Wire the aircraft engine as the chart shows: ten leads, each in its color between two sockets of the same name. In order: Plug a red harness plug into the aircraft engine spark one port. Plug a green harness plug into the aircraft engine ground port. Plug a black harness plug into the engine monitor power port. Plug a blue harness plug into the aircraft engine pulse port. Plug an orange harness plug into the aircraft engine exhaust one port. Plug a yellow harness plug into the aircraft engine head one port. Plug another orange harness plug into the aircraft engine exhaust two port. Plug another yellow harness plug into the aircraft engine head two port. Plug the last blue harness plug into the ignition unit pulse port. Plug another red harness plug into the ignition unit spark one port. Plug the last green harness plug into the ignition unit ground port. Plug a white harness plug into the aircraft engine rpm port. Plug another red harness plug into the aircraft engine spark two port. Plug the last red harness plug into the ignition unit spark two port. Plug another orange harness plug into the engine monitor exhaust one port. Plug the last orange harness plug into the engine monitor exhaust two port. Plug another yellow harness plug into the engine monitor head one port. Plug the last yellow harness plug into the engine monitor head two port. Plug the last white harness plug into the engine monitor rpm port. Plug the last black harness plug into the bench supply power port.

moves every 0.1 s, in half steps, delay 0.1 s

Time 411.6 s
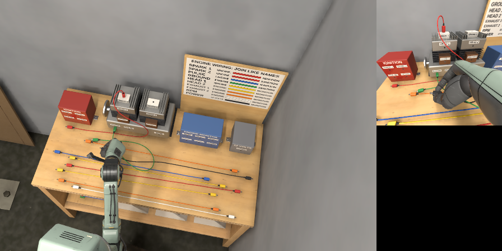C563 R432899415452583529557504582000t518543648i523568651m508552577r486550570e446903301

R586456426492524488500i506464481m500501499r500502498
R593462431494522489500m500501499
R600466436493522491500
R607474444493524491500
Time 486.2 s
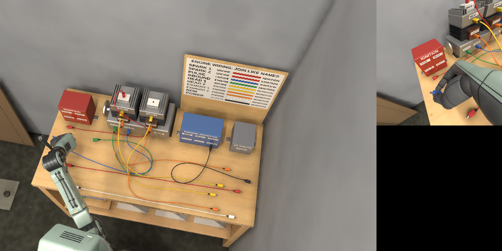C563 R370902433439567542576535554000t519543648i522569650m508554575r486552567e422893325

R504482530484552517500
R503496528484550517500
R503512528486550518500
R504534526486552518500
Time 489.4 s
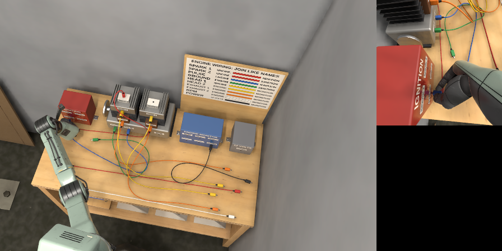C563 R376921462470568567571563467000t518544648i523570651m508554575r486552567e409867355

R499498513502504501500
R500498515
R499498517t508533485
R500500520
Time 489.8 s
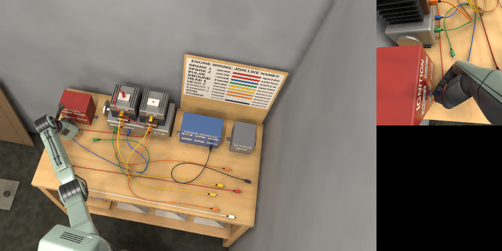C563 R377921463472568567570563466000t516544648i521570650m508554575r486552567e408865356

R500500520
R500498515
hold
R498498506
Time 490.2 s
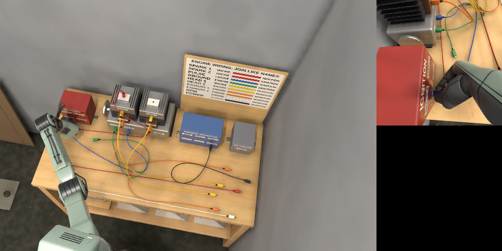C563 R377921464472568567570563466000t516545647i521570651m508554575r486552567e408863357

R496498498
R496498498
hold
hold
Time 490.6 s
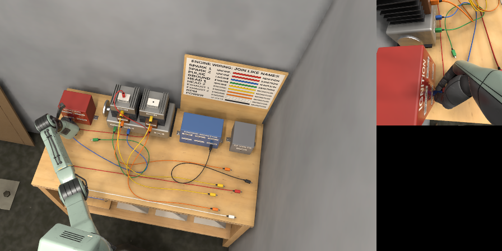C563 R377921464472568568570563466000t517544648i521570650m508554575r486552567e408865356

Rt504517494i503481493
Rt499500500i500499500
Rt500499500i500501500
hold
Rt500499499i500499499
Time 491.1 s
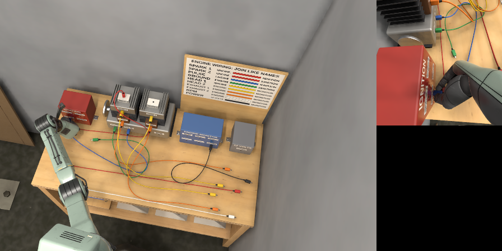C563 R377921464471568568570563467002t516543648i521573651m508554576r486552567e408865356

Rt500499500i500499499
Rt501495500i500503499m500500501r500500501
Rt502492501i499507499m500501504r500498505
Rt502493501i499507499m500498508r500497508
Rt502496501i499504500m500498509r500497508
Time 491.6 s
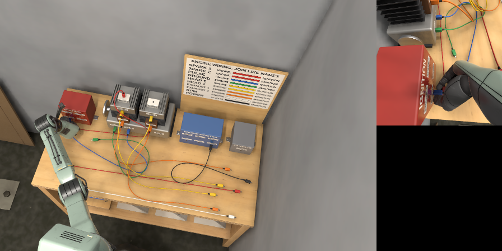C563 R376921464471568568570563467011t518536648i521578650m508555578r486550571e408865356

Ri500500501m500499507r500499506
Rm500501504r500500504
Rt502499500i500498500m499500503
hold
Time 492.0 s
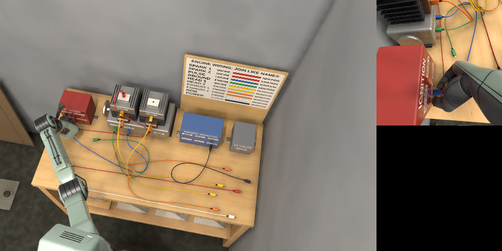C563 R376921463471568568570563467013t518534649i520580651m508553587r486548579e408865356

R501494492t502498500m500500502r500500501
R506484476m500500501
R512474462501496498500t501500500m500500501
R515466454503488493500t500501500
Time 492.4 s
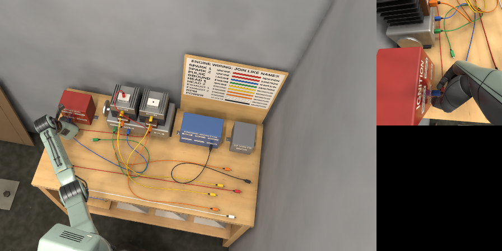C563 R377918460471568568570563467014t520533649i520579650m508553589r486548580e410871352

R518466458505482489500
R518478479507470483500
R516494503512456477500
R516502513514450473500
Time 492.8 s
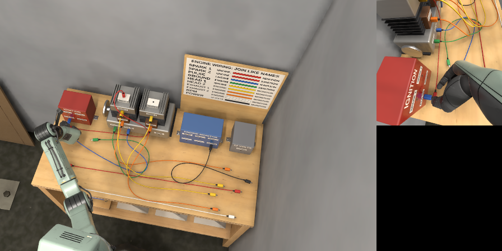C563 R381912453465568565581556485013t520533649i520579650m508552589r486548580e414880344

R517500512512450472500
R516498509514452473500
R515502506514452473500
R514502504514450473500
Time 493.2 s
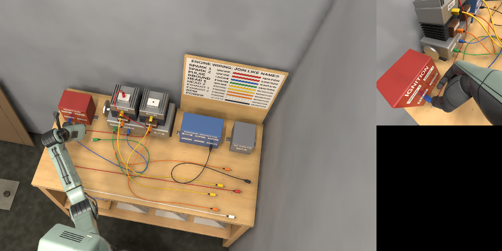C563 R384913455456570556590538523013t520534649i520579650m508552589r486548580e420886338

R514502502514450473500
R513502499514452473500
R510504498513452475500
R511514496512458477500
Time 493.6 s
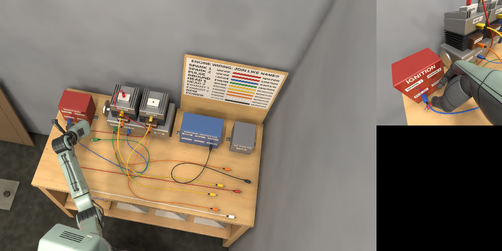C563 R387914455452575545579515559013t520534649i520579650m508552589r486548580e426891332

R507528494511466481500
R503534497507480490500
R503534499502492496500
R501520498
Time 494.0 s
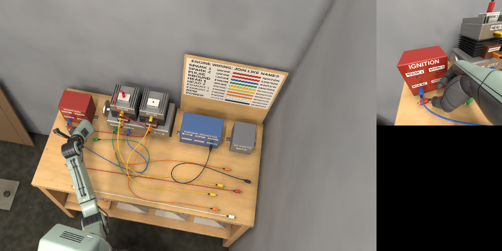C563 R388920454452579539566503575013t520534649i520579650m508552589r486548580e429893328

hold
R500500500
hold
R497504501
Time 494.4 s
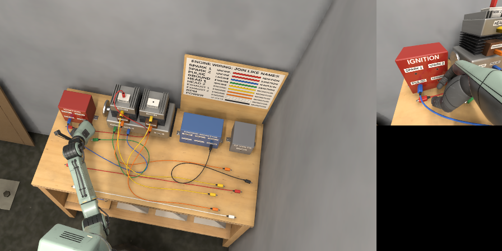C563 R388922454452579539565503576013t520534649i520579650m508552589r486548580e429894328

R490518509
R480530515502502501500
R474530515502504501500
R474524510500506500500
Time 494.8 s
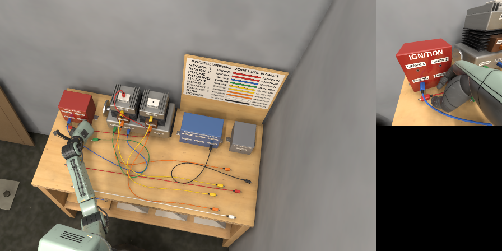C563 R384927457452578540566502575013t520534649i520579650m508552589r486548580e427892330

R475514507
R473506506
R475502507
R478502506500498500500
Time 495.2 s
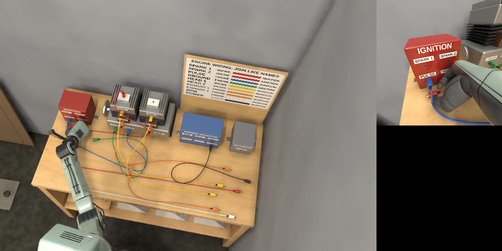C563 R379929458453579540568502574013t520534649i520579650m508552589r486548580e424890333

R484500502500494500500t500499500
R494500498500490500500t499499500
R500500496500482500500
R501500494500478500500
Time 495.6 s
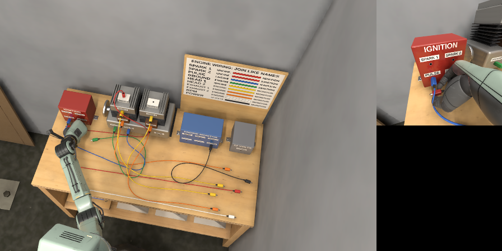C563 R376929458450579536561502579012t519535648i520579650m508552589r486548580e424890333

R503502493499476502500t500498501
R501502492497474501500t500497501
R501502494498476499500
R501502494500480500500
